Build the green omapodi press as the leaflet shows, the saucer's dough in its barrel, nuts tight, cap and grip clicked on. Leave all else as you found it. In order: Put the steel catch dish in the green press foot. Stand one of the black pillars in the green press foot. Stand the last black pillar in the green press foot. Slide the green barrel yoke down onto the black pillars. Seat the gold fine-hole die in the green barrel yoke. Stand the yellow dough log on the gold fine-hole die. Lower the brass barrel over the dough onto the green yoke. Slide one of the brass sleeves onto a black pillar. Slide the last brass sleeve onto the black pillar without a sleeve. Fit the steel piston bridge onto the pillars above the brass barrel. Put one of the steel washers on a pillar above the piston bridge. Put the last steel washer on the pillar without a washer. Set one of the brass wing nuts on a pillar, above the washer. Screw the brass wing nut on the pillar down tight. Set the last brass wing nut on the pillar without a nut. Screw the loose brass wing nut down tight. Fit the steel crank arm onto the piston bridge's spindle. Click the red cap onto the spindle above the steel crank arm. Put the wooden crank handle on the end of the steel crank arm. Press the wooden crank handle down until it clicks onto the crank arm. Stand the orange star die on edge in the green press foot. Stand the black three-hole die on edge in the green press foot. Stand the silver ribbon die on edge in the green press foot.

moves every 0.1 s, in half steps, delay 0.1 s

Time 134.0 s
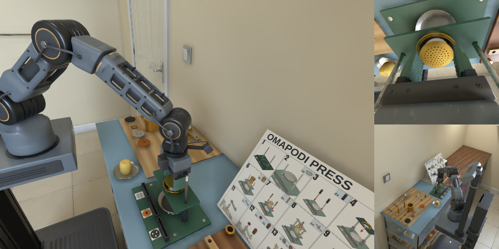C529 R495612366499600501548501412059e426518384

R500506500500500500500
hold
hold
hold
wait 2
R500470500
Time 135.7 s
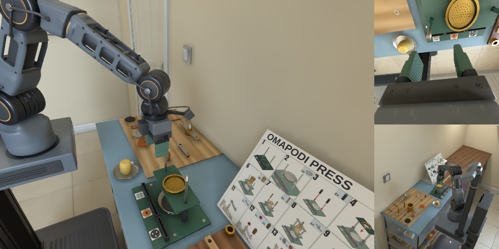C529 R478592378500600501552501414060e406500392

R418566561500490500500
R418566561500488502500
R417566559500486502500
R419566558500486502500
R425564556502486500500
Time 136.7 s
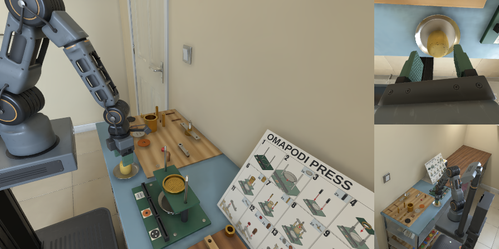C529 R445624402499600500566501425060e405499400

R500498500
R500502500
R502522498
R504542496
R504552498
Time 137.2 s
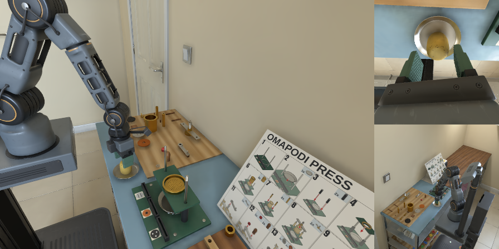C529 R445627402499600501566501425060e407500400

R502548500
R500530500
hold
hold
R500500500500498500477
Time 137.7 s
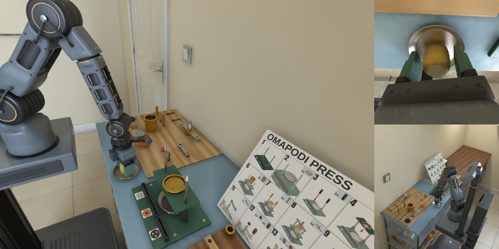C529 R445635401499600501566501425060e415506400

hold
R500500500
hold
hold
hold
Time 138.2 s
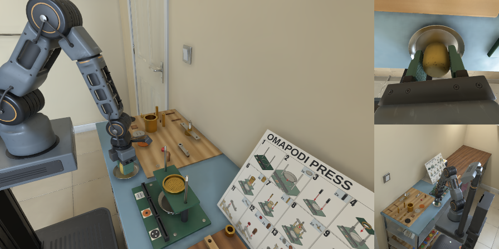C529 R445635402499600501567501425039e415506400

hold
hold
R502468500498502500500
R508436495
R524412481500506500500
R545406467500510500500
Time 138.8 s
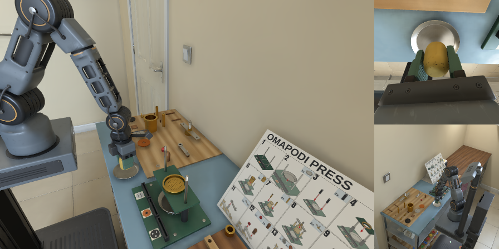C529 R446628401499600500566500425037e410502400

R564406453500514500500
R573408446500514500500
R579412442500512500500
R581412442500512500500
R577414444500510502500
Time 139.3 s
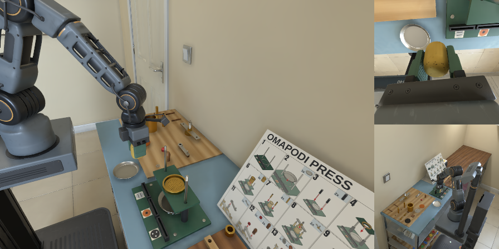C529 R464602388499600500557501418037e401497396

R577412444500510502500
R577412442500508500500
R579416442500508500500
R582434439500506500500
R583464441500506500500
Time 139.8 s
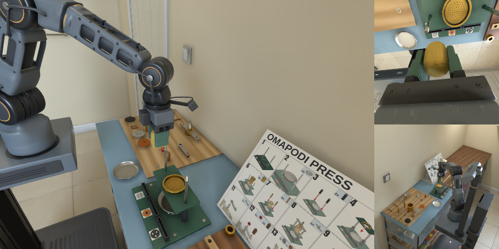C529 R484580374498600501550502413037e406500391

R560528456
R532590477
R511624493498502498500
R504626500
R500604502
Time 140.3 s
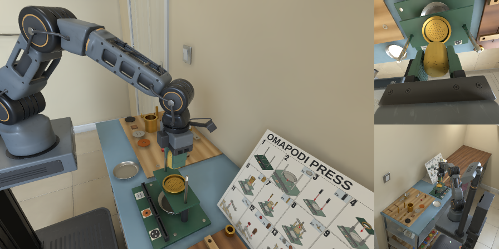C529 R495595366498600501548502412037e420512385

R498576502500498498500
R500538502
R500512500500500498500
hold
hold
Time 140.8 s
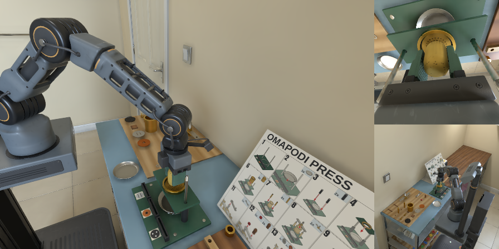C529 R495609366499600501548501412037e425517384

R500506500
R500514500
R500518500
R500516500500500500515
R500510502
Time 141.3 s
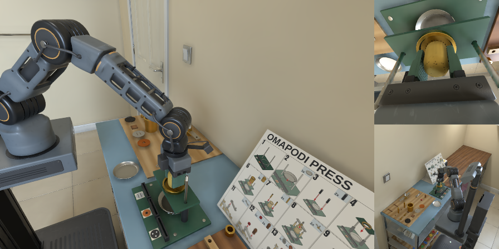C529 R495612366499600501548501412037e425518384

hold
hold
hold
hold
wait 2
R500466500
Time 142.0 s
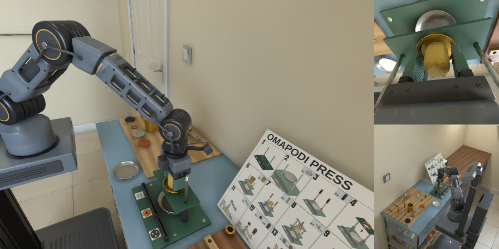C529 R495612366499600501548501412052e426518384

R500430500
R500394500
R498380504500500500532
R491380527500494500500
R481398556500490500500
